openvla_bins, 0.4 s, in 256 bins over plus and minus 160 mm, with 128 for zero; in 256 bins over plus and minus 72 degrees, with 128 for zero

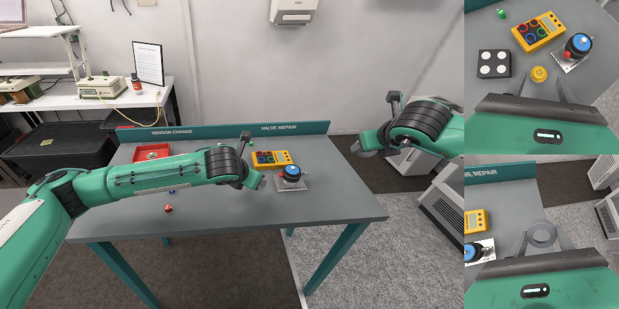R 400 -23 587, 17 17 97, 98 -15 -15, 59. L 67 72 620, 43 23 87, 77 40 -49, 64. Camera 511, 0 -77 -64

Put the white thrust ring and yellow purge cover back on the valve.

128 128 128 128 128 128 113 123 131 130 128 128 128 148
